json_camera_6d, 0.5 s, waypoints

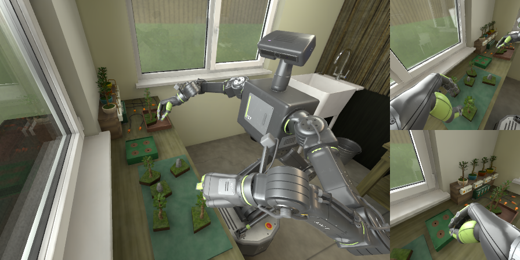R -176 -62 931, -35 94 4, -84 -33 42, 0, tips 16 43 124, 24 53 125, 6 51 125, -10 41 61, -22 40 55. L 59 163 492, 1 45 89, 99 13 -8, 27, tips 15 -26 124, 24 -67 125, 6 -68 125, -10 -40 66, -21 -39 60. Base. Camera 707, 3 -82 -58
{"right": {"position": [-0.176, -0.062, 0.931], "rotation": [-0.412, -0.111, -0.905, -0.842, -0.333, 0.424], "gripper": 0.000, "thumb": [0.016, 0.043, 0.124], "index": [0.024, 0.053, 0.125], "middle": [0.006, 0.051, 0.125], "ring": [-0.010, 0.041, 0.061], "little": [-0.022, 0.040, 0.055]}, "left": {"position": [0.059, 0.163, 0.492], "rotation": [0.157, -0.881, 0.446, 0.987, 0.135, -0.082], "gripper": 0.027, "thumb": [0.015, -0.026, 0.124], "index": [0.024, -0.067, 0.125], "middle": [0.006, -0.068, 0.125], "ring": [-0.010, -0.040, 0.066], "little": [-0.021, -0.039, 0.060]}, "base": [0.000, 0.000, 0.000]}

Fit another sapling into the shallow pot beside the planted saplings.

{"right": {"position": [-0.242, -0.005, 0.903], "rotation": [0.046, -0.032, -0.998, -0.999, -0.005, -0.046], "gripper": 0.027, "thumb": [0.015, 0.027, 0.124], "index": [0.024, 0.068, 0.125], "middle": [0.006, 0.068, 0.125], "ring": [-0.010, 0.040, 0.066], "little": [-0.021, 0.039, 0.059]}, "left": {"position": [0.059, 0.162, 0.492], "rotation": [0.158, -0.880, 0.448, 0.987, 0.135, -0.083], "gripper": 0.027, "thumb": [0.015, -0.026, 0.124], "index": [0.024, -0.068, 0.125], "middle": [0.006, -0.068, 0.125], "ring": [-0.010, -0.040, 0.065], "little": [-0.021, -0.039, 0.060]}, "base": [0.000, 0.000, 0.000]}
